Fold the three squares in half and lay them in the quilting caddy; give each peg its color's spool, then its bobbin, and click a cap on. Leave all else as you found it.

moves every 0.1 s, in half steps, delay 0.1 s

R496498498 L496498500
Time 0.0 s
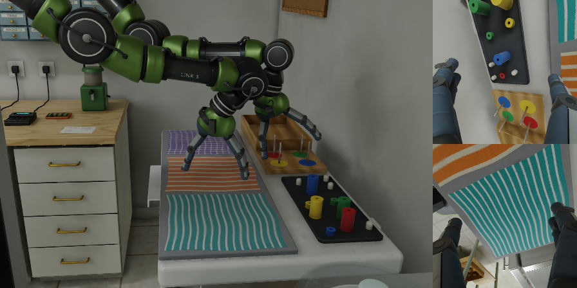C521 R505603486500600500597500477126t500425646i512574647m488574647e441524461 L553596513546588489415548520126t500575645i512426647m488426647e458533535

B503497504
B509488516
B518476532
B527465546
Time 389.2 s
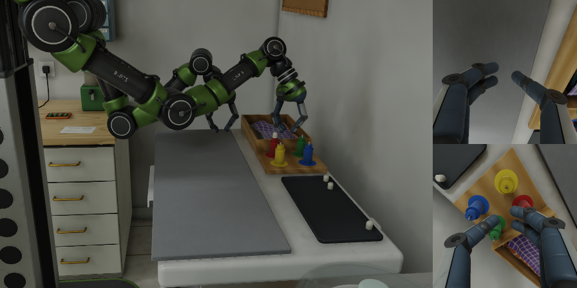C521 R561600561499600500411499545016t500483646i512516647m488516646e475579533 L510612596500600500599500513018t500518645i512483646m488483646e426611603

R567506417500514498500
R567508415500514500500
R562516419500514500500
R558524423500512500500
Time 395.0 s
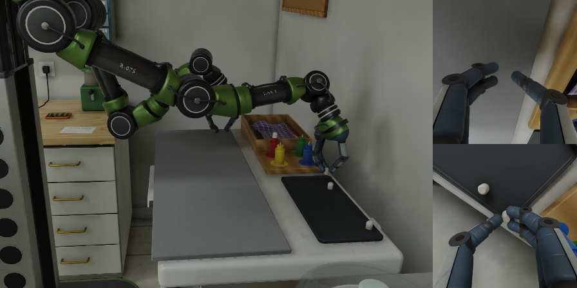C521 R586620533501600500421501562005t500488646i512511647m488510646e488566520 L510612596500600500599500513018t500518645i512483646m488483646e426611603

R496472500500496500500
R496456502500494500500
R494444508500492500500
R491438520498490500500
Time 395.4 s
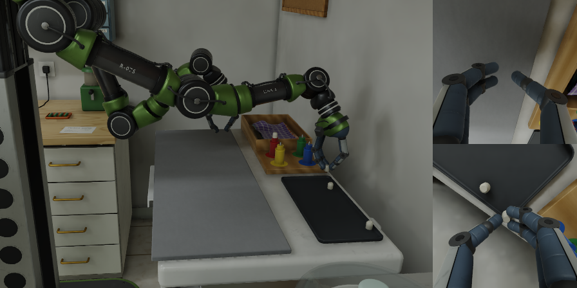C521 R586616533501600499420501560005t500488646i512511647m488510646e488566520 L510612596500600500599500513018t500518645i512483646m488483646e426611603

R488436535498490498500
R483440555498488498500
R478446573498488498500
R475450587498488500500
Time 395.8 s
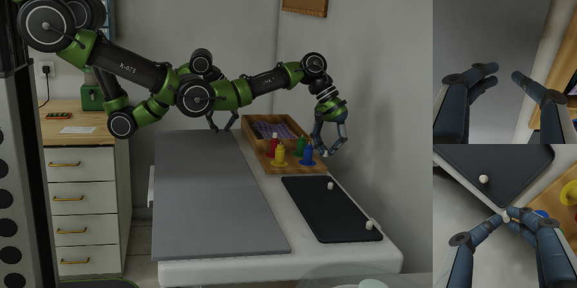C521 R585606538501600499417502556005t500488646i512511647m488510646e488566523 L510612596500600500599500513018t500518645i512483646m488483646e426611603

R473454591498488500500
R475460593498486500500
R473470591498486500500
R475484589498486498500
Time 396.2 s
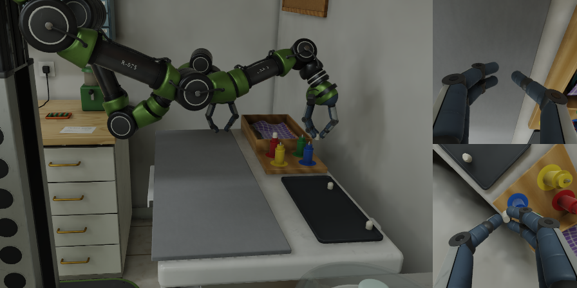C521 R581599553502600498413503549005t500488646i512511647m488510646e486563530 L510612596500600500599500513018t500518645i512483646m488483646e426611603

R475494587498488498500
R476504577500490498500
R480510565500490500500
R483518547500492500500
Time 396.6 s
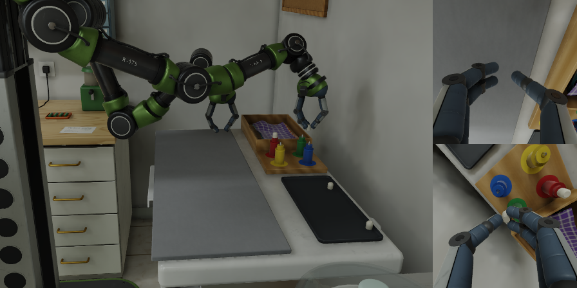C521 R577597569503600497409504542005t500488646i512511647m488510646e484561539 L510612596500600500599500513018t500518645i512483646m488483646e426611603

R488520533500494500500
R493520518
R496518508
R496512502
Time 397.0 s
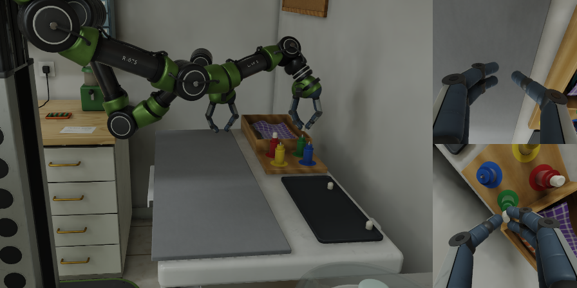C521 R575600574503600496408504539005t500488646i512511647m488510646e483560541 L510612596500600500599500513018t500518645i512483646m488483646e426611603

R496508498
hold
hold
hold
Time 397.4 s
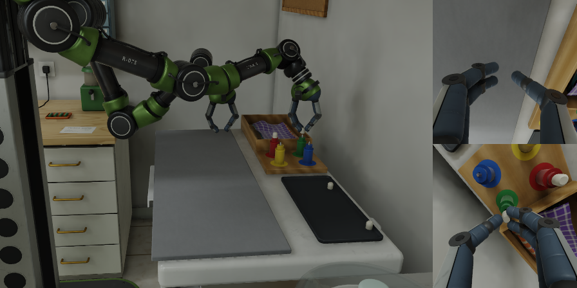C521 R575602574503600497408504539005t500488646i512511647m488510646e483561541 L510612596500600500599500513018t500518645i512483646m488483646e426611603

hold
hold
hold
R498500498
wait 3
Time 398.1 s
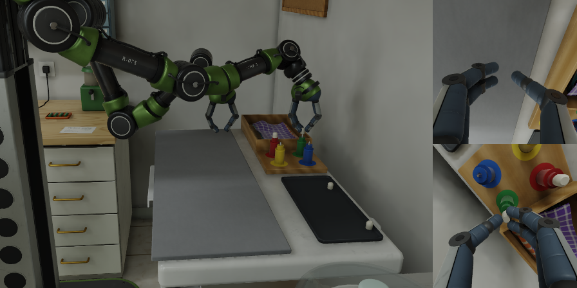C521 R575603574503600497408504539005t500488646i512511647m488510646e483561540 L510612596500600500599500513018t500518645i512483646m488483646e426611603

hold
R498500498498500500500
R498502498
R498504498
R498504498
R498504498
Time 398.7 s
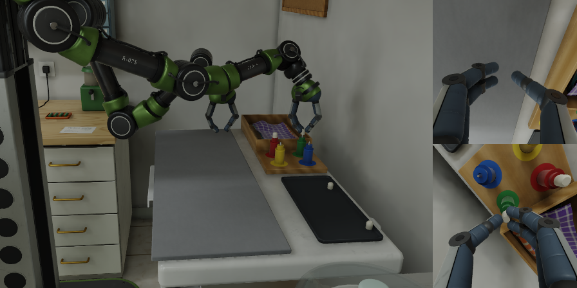C521 R575603574503600496408504539005t500488646i512511647m488510646e483560541 L510612596500600500599500513018t500518645i512483646m488483646e426611603

R496506498
R496506498
R496508498
R498508498
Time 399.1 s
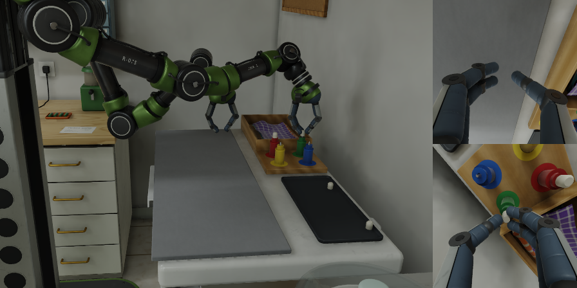C521 R575604574503600496408504539005t500488646i512511647m488510646e483560541 L510612596500600500599500513018t500518645i512483646m488483646e426611603

hold
hold
hold
Rt500504499i500497499
Rt500501500i500499500m500499500
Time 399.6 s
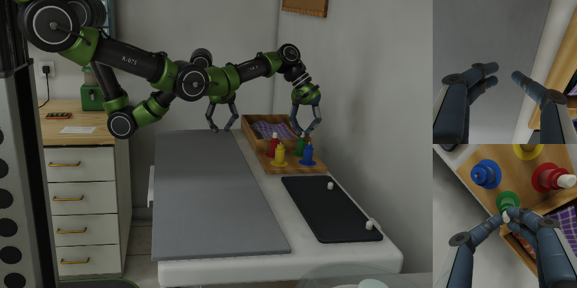C521 R575605574503600496408504539005t500488646i512511647m488510646e483561541 L509612596500600500599500513018t500518645i512483646m488483646e426611603

Rt500499500i500501500m500501500
Rt500498500i500502500m500502500
Rt500498500m500502500
hold
